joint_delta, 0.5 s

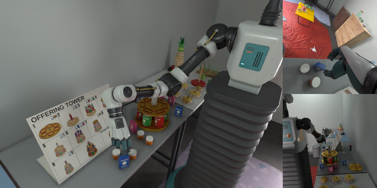R joints 36 21 68 51 -90 -64, 561 -318 129, 0 0 -100, 50 87 0, 42, tips 14 18 125, 23 75 126, 6 75 125, -10 40 66, -22 39 59. Torso joints 446. Base. Camera 976 58 721, -70 -51 -50, -61 79 6

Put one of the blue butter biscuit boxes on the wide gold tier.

R505499488499503495500t500500500i500500500m500500500r500500500l500500500 B499503500
